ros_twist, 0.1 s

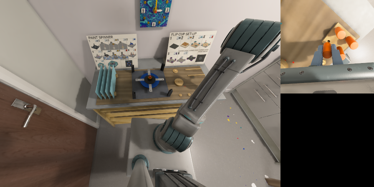R 441 -355 74, 1 -1 -100, -63 -78 0, 19. Base. Camera -9 153 661, 51 3 -86, 5 -100 0

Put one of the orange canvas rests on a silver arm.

twist: {linear: {x: 0.008, y: 0.175, z: 0.122}, angular: {x: 0.00, y: 0.00, z: 0.00}}
gripper: {position: 0.010}
cmd_vel: {linear: {x: 0.000, y: 0.000}, angular: {z: 0.00}}
